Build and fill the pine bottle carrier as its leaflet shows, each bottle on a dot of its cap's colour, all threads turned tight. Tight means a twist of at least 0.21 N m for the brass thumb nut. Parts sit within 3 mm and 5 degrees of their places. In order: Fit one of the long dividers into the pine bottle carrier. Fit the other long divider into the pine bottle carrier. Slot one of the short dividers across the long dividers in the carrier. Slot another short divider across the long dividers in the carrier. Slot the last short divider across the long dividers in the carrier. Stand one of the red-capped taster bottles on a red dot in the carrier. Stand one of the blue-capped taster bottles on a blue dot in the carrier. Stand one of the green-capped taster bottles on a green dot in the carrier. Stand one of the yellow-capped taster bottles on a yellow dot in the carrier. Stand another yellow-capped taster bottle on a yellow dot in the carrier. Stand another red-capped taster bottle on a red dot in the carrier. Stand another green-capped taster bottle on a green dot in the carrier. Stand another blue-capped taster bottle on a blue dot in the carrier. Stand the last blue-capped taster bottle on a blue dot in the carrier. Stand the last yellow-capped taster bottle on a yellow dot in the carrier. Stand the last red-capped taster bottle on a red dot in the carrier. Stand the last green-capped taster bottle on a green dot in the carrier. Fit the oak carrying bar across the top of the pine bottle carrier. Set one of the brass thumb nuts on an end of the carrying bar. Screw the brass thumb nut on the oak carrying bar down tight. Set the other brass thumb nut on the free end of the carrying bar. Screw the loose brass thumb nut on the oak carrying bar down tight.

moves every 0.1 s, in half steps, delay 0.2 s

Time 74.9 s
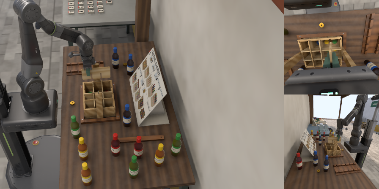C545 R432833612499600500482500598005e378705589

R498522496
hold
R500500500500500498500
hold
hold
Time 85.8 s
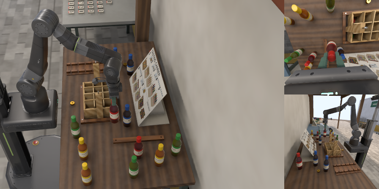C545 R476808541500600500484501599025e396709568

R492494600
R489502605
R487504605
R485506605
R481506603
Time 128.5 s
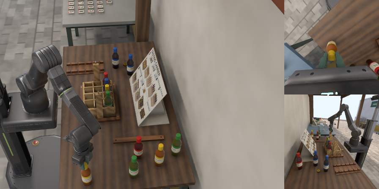C545 R446838460500600500542500591025e406726524

R492452574500504500500
R488464593500504500500
R485474603500504500500
R483476605500506500500
R481476605500508500500
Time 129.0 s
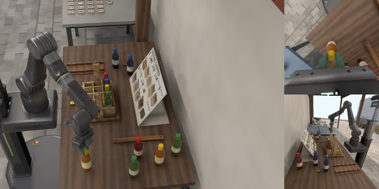C545 R445826479500600499545500589025e396714542

R479476604500508500500
R477476604502508500500
R475476602502508500500
R475476602500508500500
R475476604500508500500
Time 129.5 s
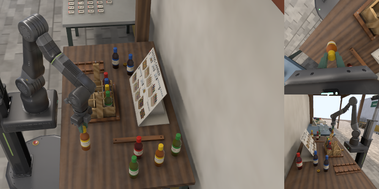C545 R440821505500600499551501586025e386707556

R477476604502508500500
R479476604502508500500
R479476604500510500500
R481476605500510498500
R485476605502508498500
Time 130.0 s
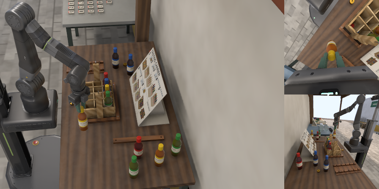C545 R433815533499600500557501582025e368702570

R489476605502508500500
R493478606502508500500
R497478606502508500500
R501476605502510500500
R507476605502508500500
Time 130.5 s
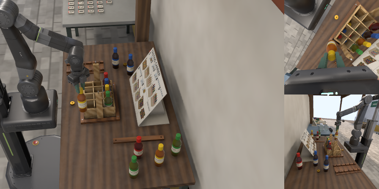C545 R429809562500600499564501577025e351702572

R513476606502508500500
R517476606500508500500
R525476605500506500500
R532478602502506500500
R536480596502506500500
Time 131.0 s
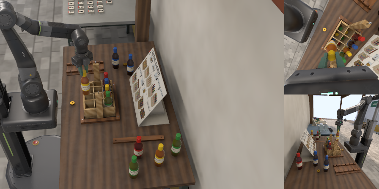C545 R432803594500600499570501571025e355702571

R537482590502504500500
R534496576502504498500
R528520555
R519540532500502500500
R509552513
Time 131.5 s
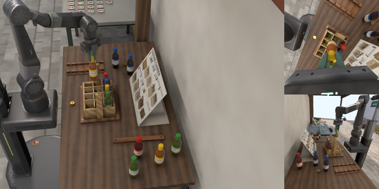C545 R441800617500600500574500568025e367703580

R502548502
R500530498
R500512498
R500502498
hold
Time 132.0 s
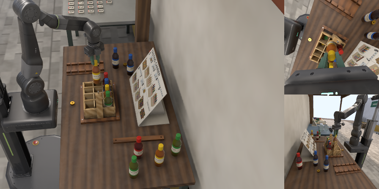C545 R443812620500600500574500567025e373704585

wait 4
R500498498
R500498496
hold
hold
hold
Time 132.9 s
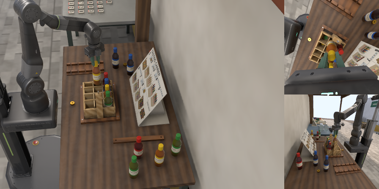C545 R443812620500600500574500567025e373704585

R500504500
R500510500
R500514498
R498520498
R498532498
R498542498
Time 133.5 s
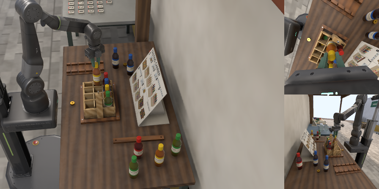C545 R443816620500600500574500567025e375704586

R500552498
R498558498
R498556500
R498546500
R498528498
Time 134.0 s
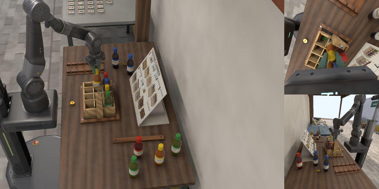C545 R443832620500600500574500567025e384707593

R498514498
R498504498
hold
hold
R500500498500500500525
hold
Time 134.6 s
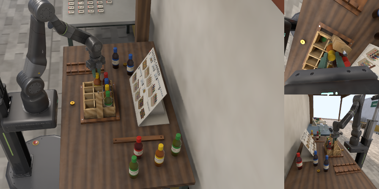C545 R443836620500600500574500567025e387708595

hold
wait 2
R498500500
hold
hold
R498486498
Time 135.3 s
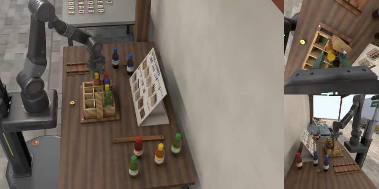C545 R443836620500600500574500567050e387708596

R498464498
R503448490
R510442477
R524450458
R537468436
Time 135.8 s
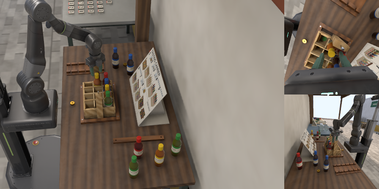C545 R443830619500600500574500567050e383707592

R547480418
R550484411
R552484407
R552484407
R552486407
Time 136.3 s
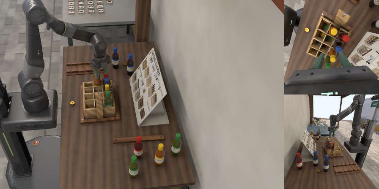C545 R454821601500600500574500567050e383705584

R552492407
R552496407
R552500407
R552502407
R552502405
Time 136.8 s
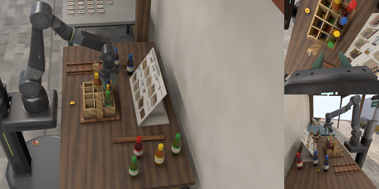C545 R468818575499600501574500567050e392707578

R552500407
R552500407
R552500409
R552500409
R550500409
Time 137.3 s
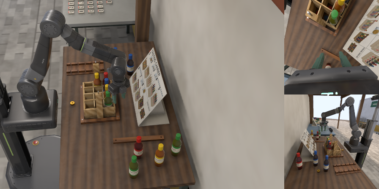C545 R483818549499600500574500567050e406713570

R550502407
R550500407
R552500409
R549502413
R545504418
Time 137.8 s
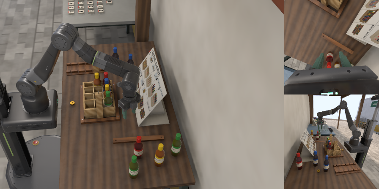C545 R500819521499600500574500567050e424726555

R537514434
R525530454
R513532475
R505524490
R500512498
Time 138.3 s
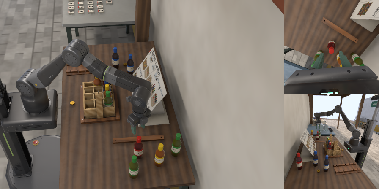C545 R510824502499600500574500567050e434738546

hold
hold
hold
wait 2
R495498506
hold
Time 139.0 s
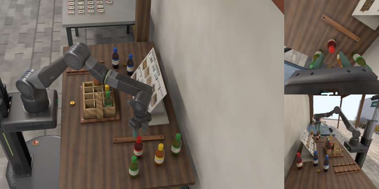C545 R511826501500600500574500567050e435738546

hold
hold
R498518502
R496538504
R498550504
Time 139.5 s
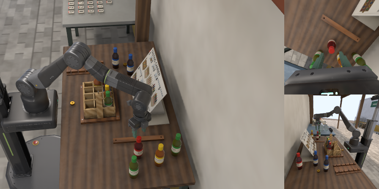C545 R510828502500600500574500567050e435739546

R498550504
R498538502
R496522502
R496508502
hold
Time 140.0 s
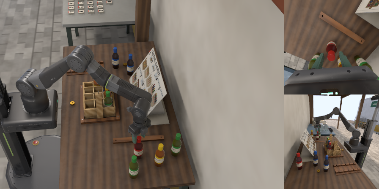C545 R510840502499600500574500567050e438742545

hold
R500498502500500498460
R498498502500500498460
R498498500500500500460
hold
R498498502
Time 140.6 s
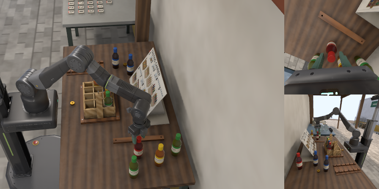C545 R510840502500600500574500567050e438742545

R498496502498500500471
R498494504
R493474505
R489452513
R478440536
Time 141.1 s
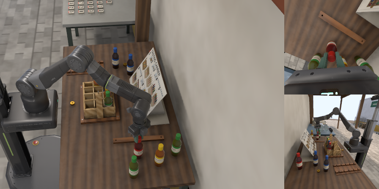C545 R510840502500600500574500567025e437741546

R465438561
R460438578
R459440584
R463442589502500500500
R465444589
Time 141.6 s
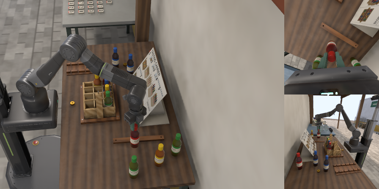C545 R504826514500600499574500567025e428730553

R466444591
R468444591
R468444591
R466444591
R465442589
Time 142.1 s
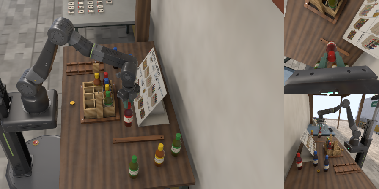C545 R495811539500600500574500567025e413717566

R463442589
R459444586
R453448584
R448460577
R442474572
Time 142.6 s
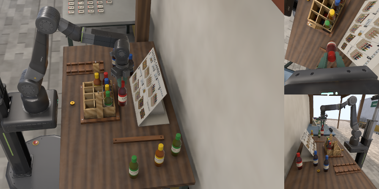C545 R483795565500600500574500567025e394708576

R432486571
R420494568
R409498559
R406504548
R416516535
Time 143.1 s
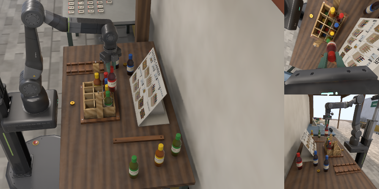C545 R465791585500600500574500567025e374703578

R433532523
R461554512
R483572504
R496572500
R500560500
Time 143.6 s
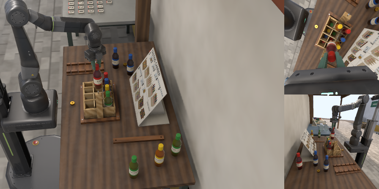C545 R448798592501600500574500567025e365702576

R498540500
R498522498
R498508498
hold
hold
